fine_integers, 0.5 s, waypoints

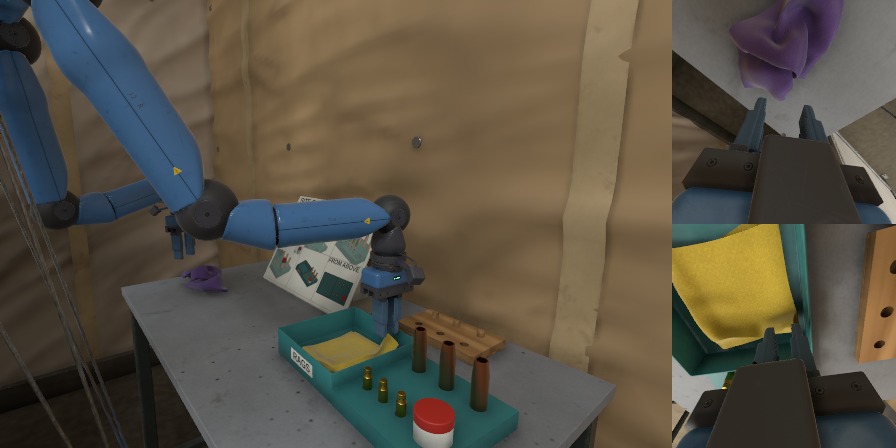R 507 -458 70, 0 0 -100, 98 -22 0, 20. L 443 259 102, 0 0 -100, -89 -45 0, 44. Base. Camera -63 -849 399, 72 67 -18, 68 -73 0
50652,-45761,6971,-24463,-19652,46,1994,44318,25899,10178,-26750,16438,-1,4381,0,0,0

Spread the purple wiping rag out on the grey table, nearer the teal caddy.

50606,-45771,4375,-24517,-19687,-1,1994,44207,25908,10145,-26752,16439,-8,4381,-8,14,3
